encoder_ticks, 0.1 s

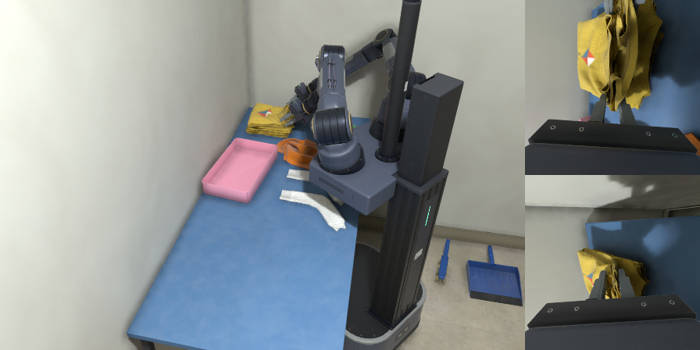R joints 37 72 33 79 3 9 9, 655 -186 74, 57 51 -65, -52 -38 -76, 21. L joints -49 90 -17 70 -71 48 47, 570 -72 73, 67 38 -64, -52 -38 -77, 21. Torso joints 592. Base. Camera -765 1192 1159, 61 -51 -60, -66 -75 -3
2474,2866,2423,2943,2081,2152,2155,21,1493,3070,1853,2842,1239,2596,2584,21,592,0,0,2048

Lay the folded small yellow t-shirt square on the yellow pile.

2475,2867,2425,2943,2081,2152,2154,23,1493,3070,1853,2842,1239,2597,2584,23,592,0,0,2048
